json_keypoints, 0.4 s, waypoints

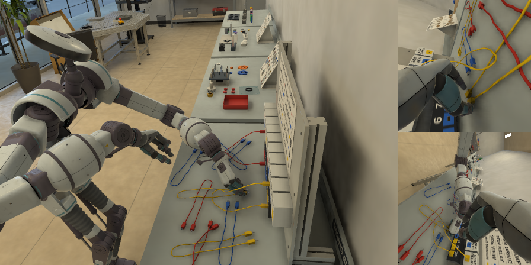R 537 -203 1141, 65 4 -76, 1 100 6, 9, tips 21 37 154, 23 79 155, 9 54 92. L 815 -74 877, 63 8 -77, -20 98 -6, 30, tips 21 -16 153, 24 -78 154, 8 -54 91. Base. Camera 837 -1181 1830, -15 85 -50, 99 14 -6
{"right": {"points": [459.2, -208.5, 1232.5, 536.7, -217.8, 1140.2, 536.8, -189.1, 1141.9], "thumb": [21.4, 37.2, 153.7], "index": [23.3, 79.0, 155.1], "middle": [8.9, 53.8, 92.3]}, "left": {"points": [739.0, -84.4, 969.6, 809.9, -50.2, 875.7, 819.8, -98.7, 878.6], "thumb": [21.3, -16.3, 153.3], "index": [23.5, -78.5, 153.5], "middle": [8.2, -54.1, 91.3]}, "base": [0.0, 0.0, 0.000]}

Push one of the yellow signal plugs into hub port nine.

{"right": {"points": [459.3, -208.6, 1232.4, 536.8, -217.7, 1140.1, 536.9, -189.3, 1141.8], "thumb": [21.3, 37.3, 153.8], "index": [23.6, 78.9, 155.1], "middle": [8.9, 54.2, 92.0]}, "left": {"points": [739.0, -84.3, 964.9, 810.6, -53.3, 871.2, 819.2, -95.3, 873.7], "thumb": [21.3, -24.2, 153.3], "index": [23.5, -78.5, 154.5], "middle": [8.2, -54.2, 93.6]}}
